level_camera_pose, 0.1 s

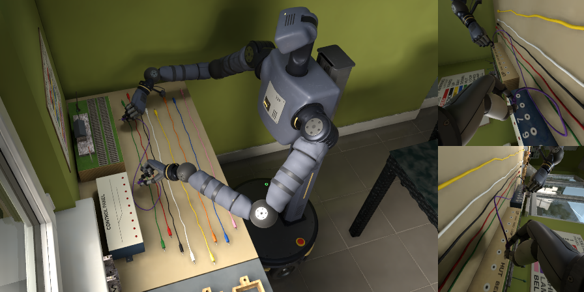R -343 1340 1300, -77 57 -30, 32 -7 -95, 1, tips 14 35 124, 16 58 125, 7 45 65, -10 43 57, -22 42 52. L -231 1340 965, -77 58 -27, 32 -2 -95, 1, tips 13 -35 124, 16 -57 126, 7 -45 64, -10 -43 57, -21 -41 52. Base. Camera 1413, 4 76 65, 100 -5 0
R414835575423557470532493405001t500500500i500500500m500500500r500500500l500500500 L442835491423558473532498405001t500500500i500500500m500500500r500500500l500500500 B500500500

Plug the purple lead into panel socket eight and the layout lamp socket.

R414838575423557470532493405000t501510497i502490497m500500499r500499500 L442837491423558473532498405000t502488497i502511496m499500500r500500499
